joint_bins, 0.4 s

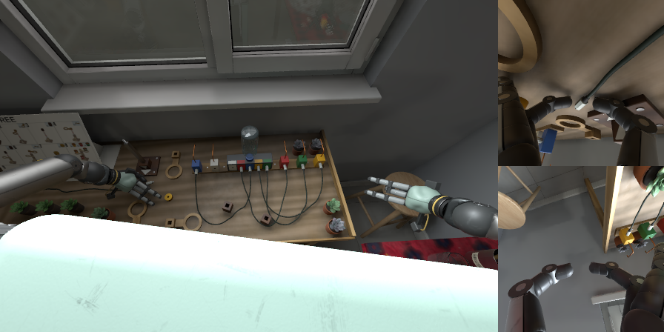R joints 68 100 -113 119 -7 -13 2, 429 -462 937, 62 12 -77, -3 99 13, 21, tips 0 -20 129, 23 102 129, 0 19 130, -23 103 129. L joints 14 72 -54 77 -35 13 -47, 405 496 765, 25 -34 -91, 68 73 -8, 28, tips 0 26 130, 23 -100 131, 0 -20 130, -23 -103 129. Torso joints 847. Base. Camera 116 7 1556, 48 6 -87, 12 -99 0

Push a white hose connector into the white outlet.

128 128 128 128 128 128 128 43 128 128 128 128 128 128 128 128 128 128 128 128 128 126 128 132 129 123 130 57 128 127 128 128 128 128 128 128 128 128 128 128 128 128 128 128
